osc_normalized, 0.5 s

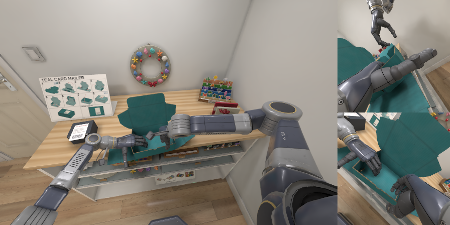R 448 -44 921, -12 4 -99, 97 22 -11, 34, tips 15 19 124, 21 68 125, 2 68 125, -14 67 122, -29 99 105. L 505 104 813, 9 -46 -88, -7 88 -47, 61, tips 123 -19 41, 22 -95 125, 10 -95 126, -13 -91 122, -31 -87 110. Base. Camera 114 -11 1431, 74 -11 -67, -15 -99 0

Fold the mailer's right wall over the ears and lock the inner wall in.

[-0.215, -0.460, 0.024, 0.148, -0.228, 0.461, -0.25, 0.000, -0.003, 0.000, 0.005, 0.027, -0.003, 0.002, 0.062, -0.003, 0.008, 0.062, -0.011, 0.000, 0.000, 0.000, 0.001, 0.001, -0.004, -0.006, 0.009, -0.010, -0.19, 0.000, 0.000, 0.000, 0.000, 0.000, 0.000, 0.000, 0.000, 0.000, 0.000, 0.000, 0.000, 0.000, 0.000, 0.000, 0.000, 0.000, 0.000]
